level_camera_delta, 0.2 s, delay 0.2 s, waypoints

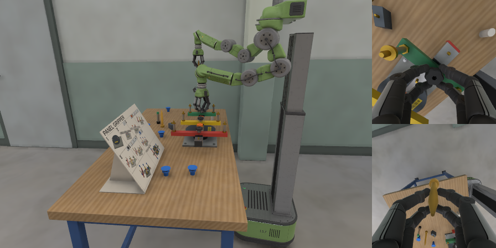R 104 203 2103, 0 100 0, 95 0 -32, 11, tips 19 -13 147, 18 13 147, -18 6 144, -18 -6 144. L 99 433 1517, 1 100 1, 83 -1 56, 17, tips 19 17 146, 18 -16 145, -18 -10 144, -18 12 145. Base. Camera 572, -1 33 94, 100 2 0

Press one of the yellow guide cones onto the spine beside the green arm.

R500500500500500500489t500511496i501486494m500494497r500507497 L498499500500507500485t499482492i501526487m501515493r501482491 B500500500
